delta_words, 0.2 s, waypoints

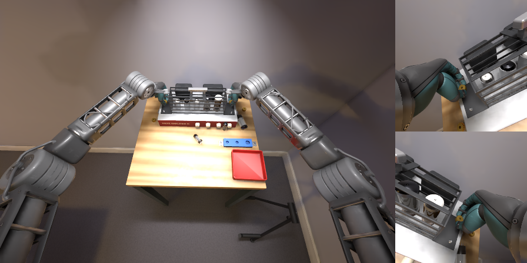R 163 569 506, -10 99 0, 3 0 100, 10, tips 16 36 123, 23 62 125, 6 60 125, -10 40 61. L -158 572 512, 10 99 0, -3 0 -100, 10, tips 15 -36 123, 24 -61 125, 6 -61 125, -10 -40 60. Head 1 59. Camera 649, 0 86 51, 100 0 0

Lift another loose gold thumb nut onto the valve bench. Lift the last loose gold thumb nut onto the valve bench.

R up 8 close 10t502519493i498487496m500489495r500501497 L up 12 away 1 tipaway 0 close 10t504474488i497515494m499514493r500499498 E499500
